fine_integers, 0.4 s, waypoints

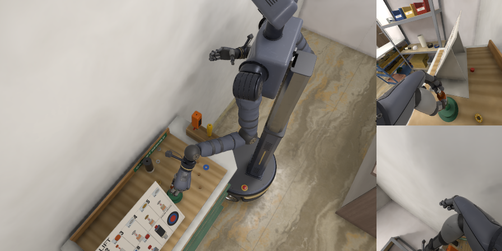R 265 -58 379, -5 96 28, 99 1 15, 96, tips 15 -12 123, 21 106 124, 4 106 125, -13 107 122, -28 104 102. L 256 601 155, 36 12 -93, 33 -94 0, 19, tips 15 -29 124, 23 -64 125, 6 -64 125, -10 -41 66, -22 -39 60. Camera -21 972 1500, 22 -46 -86, -92 -40 -2
26521,-5773,37912,-9049,-11086,-14154,9600,1494,-1205,12306,2111,10566,12424,395,10633,12532,-1254,10669,12163,-2814,10436,10222,25623,60130,15547,-29795,-5043,-5846,1941,1526,-2922,12438,2347,-6350,12530,620,-6375,12511,-1018,-4062,6619,-2178,-3921,5973

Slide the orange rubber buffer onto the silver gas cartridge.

26514,-5766,37916,-9054,-11085,-14161,9600,1492,-1200,12307,2112,10562,12425,393,10631,12533,-1256,10666,12164,-2815,10434,10224,25611,60143,15546,-29794,-5046,-5848,132,1621,-4788,11873,2270,-5491,12267,624,-5518,12154,-1018,-4062,6419,-2078,-3921,5773
